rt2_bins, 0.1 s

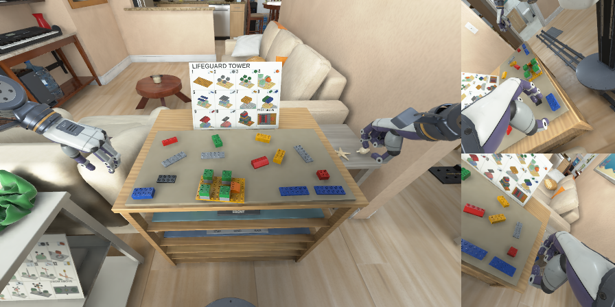R 460 -372 193, 0 0 -100, 100 1 0, 13, tips 18 28 107, 18 67 108, 6 44 74, -10 40 66, -22 39 60. L 438 353 164, 0 0 -100, 0 100 0, 43, tips 15 -18 124, 24 -76 126, 7 -76 125, -10 -40 66, -21 -40 59. Base. Head 0 45. Camera 131 0 521, 71 0 -71, 0 -100 0

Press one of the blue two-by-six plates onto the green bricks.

0 128 128 115 128 128 128 222 128 128 128 128 128 128 128 128 128 128 128 128 128 128 128 128 128 128 128 128 128 142 128 128 128 128 128 128 128 128 128 128 128 128 128 128 128 128 128 128 128 128
